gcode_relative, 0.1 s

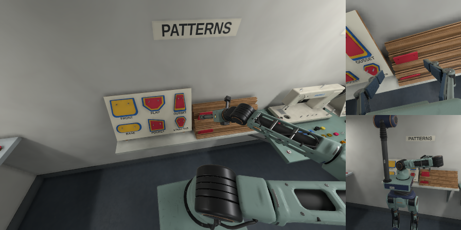R 437 -205 223, 66 0 -75, 0 -100 0, 123. Base. Head -10 48. Camera -3 121 772, 66 -12 -74, -18 -98 0

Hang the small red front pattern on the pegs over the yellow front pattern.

G91 G1 X10.2 Y-3.1 Z-10.0 A0.1 B-0.6 C-0.1 S123.2
